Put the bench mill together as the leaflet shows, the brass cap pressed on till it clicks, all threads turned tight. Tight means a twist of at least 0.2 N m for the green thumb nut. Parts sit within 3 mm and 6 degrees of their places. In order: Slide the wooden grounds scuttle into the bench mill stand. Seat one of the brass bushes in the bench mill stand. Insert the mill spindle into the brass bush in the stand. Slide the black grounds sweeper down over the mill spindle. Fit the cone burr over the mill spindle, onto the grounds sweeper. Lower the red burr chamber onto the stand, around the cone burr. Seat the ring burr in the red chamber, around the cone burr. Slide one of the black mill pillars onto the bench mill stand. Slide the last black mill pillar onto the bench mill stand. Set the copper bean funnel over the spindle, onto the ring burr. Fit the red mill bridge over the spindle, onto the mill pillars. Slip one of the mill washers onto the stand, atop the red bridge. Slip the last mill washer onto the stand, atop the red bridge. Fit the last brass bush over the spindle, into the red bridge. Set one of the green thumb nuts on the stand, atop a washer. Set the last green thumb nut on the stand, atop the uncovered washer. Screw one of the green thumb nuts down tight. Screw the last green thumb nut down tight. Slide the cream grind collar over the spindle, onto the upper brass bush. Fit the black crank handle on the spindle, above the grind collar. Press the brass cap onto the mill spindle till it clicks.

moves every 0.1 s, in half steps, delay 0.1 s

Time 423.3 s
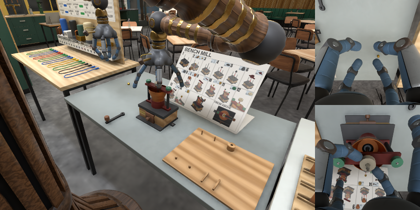C532 R500592449500600500495500600041t500469662i621500675m500530662r378500674e565525367 L426574509500600500400500496045t500533679i533500679m500468679r467500679e335451503

Rt500499501i518500488m500502501r484500489
R500486497i513500490r487500490 L501506486
R499464496 L503518468
R502440493i503500497r495500496e509466513 L506530446
R508420491i503500497 L508542428
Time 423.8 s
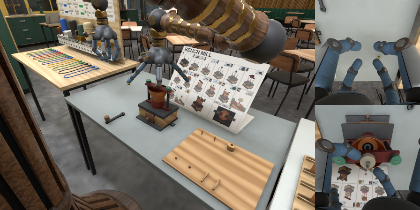C532 R500587448500600500495500600045t500468663i643500660m500532663r356500659e567522368 L426577505500600500400500495045t500533679i533500679m500468679r467500679e336454504

R521420476r499500499 L510550418
R542440454i505500496e532464458 L510550416500498500500
R562464437r499500499e548442433 L509550414
R570486429i503500497r498500498e546450416 L509552414
R572500425e534478403 L509552414
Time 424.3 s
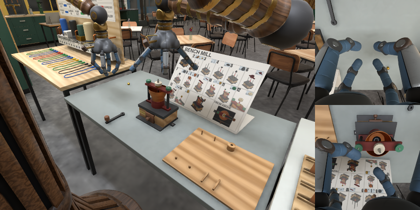C532 R510571438500600501495499600045t500468663i646500657m500532663r356500660e577509354 L428591483500600500400500495045t500533679i533500679m500468679r467500679e343470509

R572502425e524492398 L507552415
R571504426r497500497e518494398 L507552415
R571504426i499500501e513492397 L507552415
R571502426 L507552415
R571502426 L507552415
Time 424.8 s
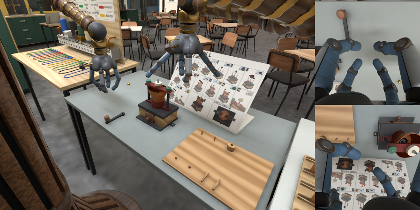C532 R530572418500600501495499600045t500468663i646500657m500532663r356500660e581507324 L431606460500600500400500495045t500533679i533500679m500468679r467500679e353493512

R571504426 L509552417
R571504426e493482402 L507550418
R569502427 L507544427
R569502427 L506536441
R569502430 L502524460
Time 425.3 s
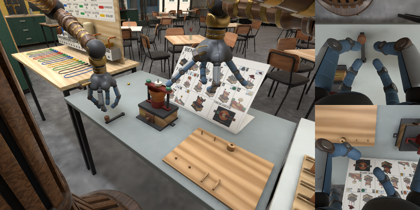C532 R549573398499600501494499600045t500468663i646500658m500532663r357500660e578504295 L433620439500600500400500495045t500533679i533500679m500468679r467500679e365516508

R567502431 L498510483
R560502438e478482431
R548500449e483480448
R529500466
R511500485
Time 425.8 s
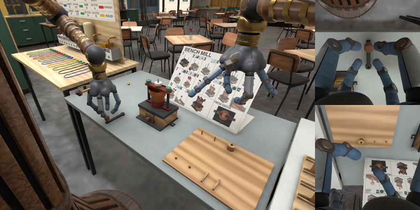C532 R566574382500600501495499600045t500468663i646500658m500532663r357500660e572500277 L434622436500600500400500495045t500533679i533500679m500468679r467500679e366519507

hold
hold
hold
hold
hold
